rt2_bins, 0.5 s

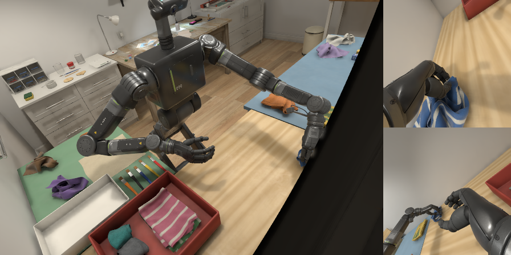R 362 -163 1002, 41 91 -9, 91 -41 0, 46, tips 15 17 125, 21 77 125, 4 78 125, -12 78 122, -27 80 109. L 630 115 855, 4 -12 -99, -36 92 -12, 0, tips 16 -45 121, 21 -59 125, 4 -59 125, -12 -55 122, -27 -57 109. Base. Camera 841 -563 1619, -63 44 -64, 68 72 -17

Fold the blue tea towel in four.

0 128 128 128 128 128 128 132 128 128 128 128 128 128 128 128 128 128 128 128 128 128 128 125 126 138 125 127 128 254 128 127 128 128 129 128 128 129 128 128 129 128 128 129 128 128 128 128
